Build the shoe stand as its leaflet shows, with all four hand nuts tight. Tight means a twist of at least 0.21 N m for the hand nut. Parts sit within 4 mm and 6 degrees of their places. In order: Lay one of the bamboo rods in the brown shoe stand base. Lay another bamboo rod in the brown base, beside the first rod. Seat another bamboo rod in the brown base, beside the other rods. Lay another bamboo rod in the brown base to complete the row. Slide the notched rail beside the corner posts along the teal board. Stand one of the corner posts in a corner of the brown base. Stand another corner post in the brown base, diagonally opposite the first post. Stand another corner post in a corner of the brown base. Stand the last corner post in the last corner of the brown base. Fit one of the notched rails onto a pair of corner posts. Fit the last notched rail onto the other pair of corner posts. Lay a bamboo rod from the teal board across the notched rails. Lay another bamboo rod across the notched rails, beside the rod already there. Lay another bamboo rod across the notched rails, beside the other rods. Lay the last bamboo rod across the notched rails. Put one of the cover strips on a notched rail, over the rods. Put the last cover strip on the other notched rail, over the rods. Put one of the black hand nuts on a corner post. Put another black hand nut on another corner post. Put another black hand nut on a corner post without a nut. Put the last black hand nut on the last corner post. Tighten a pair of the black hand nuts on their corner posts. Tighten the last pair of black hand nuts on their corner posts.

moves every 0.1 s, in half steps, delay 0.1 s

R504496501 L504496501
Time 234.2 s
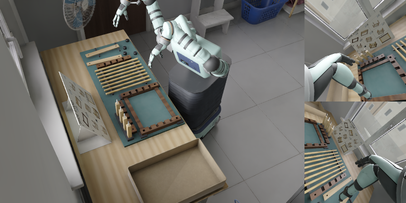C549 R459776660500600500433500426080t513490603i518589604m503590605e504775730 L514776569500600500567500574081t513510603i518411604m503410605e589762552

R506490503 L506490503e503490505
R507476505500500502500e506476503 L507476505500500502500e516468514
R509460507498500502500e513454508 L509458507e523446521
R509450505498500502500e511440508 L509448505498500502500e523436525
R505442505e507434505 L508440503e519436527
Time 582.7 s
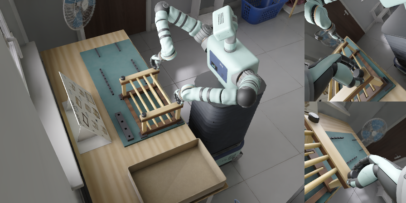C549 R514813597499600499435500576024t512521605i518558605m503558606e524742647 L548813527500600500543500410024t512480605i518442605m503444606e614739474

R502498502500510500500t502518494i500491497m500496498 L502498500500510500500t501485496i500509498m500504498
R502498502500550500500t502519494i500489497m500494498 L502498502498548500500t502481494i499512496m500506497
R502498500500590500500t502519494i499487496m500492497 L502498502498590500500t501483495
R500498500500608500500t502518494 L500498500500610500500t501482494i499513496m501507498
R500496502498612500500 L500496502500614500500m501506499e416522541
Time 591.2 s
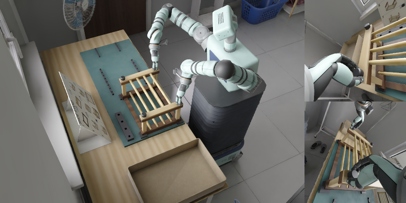C549 R514814597501600500494500400020t514524604i518557605m503556605e535772690 L548814528501600499532501595020t513477604i518443605m503445605e593727503

R504496499500488500500t500499500i500501500m500501500 L502496498500488502500t500501500i500499500m500499500
R502496498502446500500t500499500i500502500m500502500 L502496498500446502500t500501500i500499500m500499500
R502498500502406500500t500499500i500502500m500502500 L502496498502404500500t500502500i500498500m500498500
R500498500500388500500t500498500i500503500m500503500 L500498500502388500500t500502500i500498500m500497500
R502496498498384500500t500497500i500503500m500503500 L500498500500386502500t501504500i500496500m500496500
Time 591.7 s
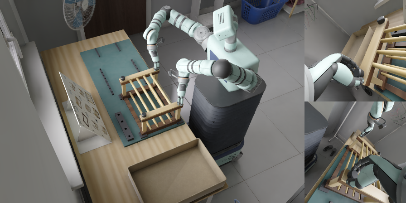C549 R515814597500600501531501405025t514521605i518559605m503558605e530776686 L549814528500600500493500600025t513479604i518441605m503444605e589729506

R505496497500384500500 L504498499500386500500i500497500
R505494497502384500500t500498500 L506498499500388500500t500502500i500499500
R504494499502384500500t499498500 L504498501500388502500m500498500
R504496499502386500500t499498500 L504498501500388502500t499501500
R504496499502386500500m501501500 L502498498502388500500
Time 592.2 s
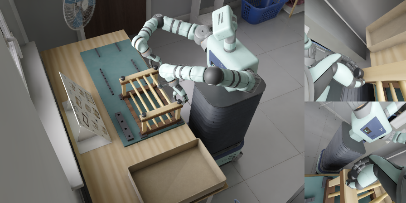C549 R514814597500600499600500495031t513518605i518562605m503561605e517774660 L548814528499600499405500530032t513483604i518438605m503439605e582742500

R504494499502386502500 L503498496502388500500e521534436
R504494499502386502500 L505498497502388502500
R504496501502384502500 L504498499500386502500
R504496501502384502500 L504498499502386502500
R502494500502386502500 L502498498502386502500
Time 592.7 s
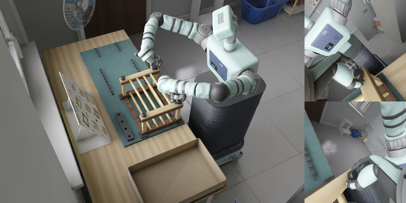C549 R514814597500600499560501580032t513517605i518562605m504562605e517758647 L548814528500600499421499438033t513483604i518438605m503438605e590748485

R502496502502386502500 L502498500502386502500e574494447
R502496502500386500500 L502496500502386502500
R502496502500386500500 L504496503502386502500
R502496502500398502500 L504496503501398504500
R502496502500440502500 L504494503501440504500
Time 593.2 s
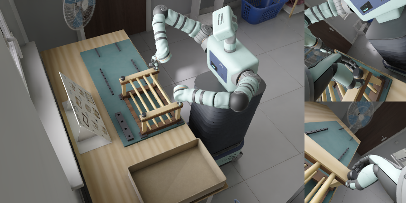C549 R514814597500600499457501590032t513517605i518562605m504562605e522745645 L548814527501600499518499402033t513484604i518438605m503438605e610745472

hold
R500500500500498500500 L500498502500498502500
hold
R502496500 L502498500
hold
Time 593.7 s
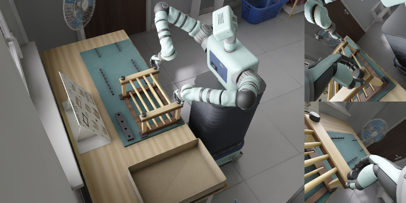C549 R514814597500600500434500575032t513517605i518562605m504562605e523743648 L548814527500600500544500410033t513484604i518438605m503438605e614741472

hold
Rt500501500 Lt500499500
R502500500500502500500t500505500i500495500m500495500 Lt500495500i500505500m500504500
L502500500
R502498500500502500500t500505500 L502500500500502500500t500495500i500505500m500504500
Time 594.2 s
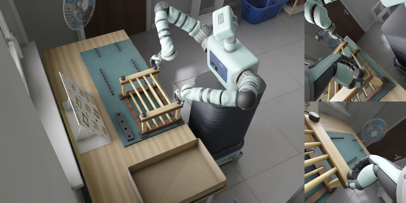C549 R514814597500600500435500576030t513518605i518561605m504561605e523743647 L548814527500600500543500410031t513482604i518439605m503439605e615741472

Rt500504500i500496500m500495500 Lt500496500i500504500m500504500
R502498502500502500500t500506498i499497499m500499499 L504496501500502500500t500497499i499503499m501500500
R502498502500510500500t501511497i499493498m500498499 L504496501500510500500t501490497i499507498m500502499
R502498500500550500500t501513496i499492498m500498499 L502498502498550500500t501484495i499512496m500503498
R502496500500590500500m500497499 L500498502498592500500t502483494i500513496m500504498
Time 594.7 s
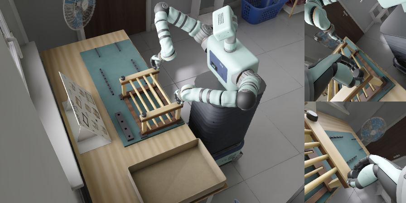C549 R514814597500600500438500579022t513522604i518557605m504557605e523743647 L548814527500600500540500408023t513478604i518443605m504443605e614742472

R500496500500610500500t501514496i500490497m500495498 L500498502500610500500t502483495i500514496m500505499
R500498502500614500500t502515496i500489497m500494498 L500496502500612500500e417516543
R502498502500612500500t502517495i499488496 L501496504500614498500t501484495
R503496505498612500500t503517495 L503496506498614498500t501483495m500503499
R504498503498612500500m500494499e481574538 L503498505498614500500
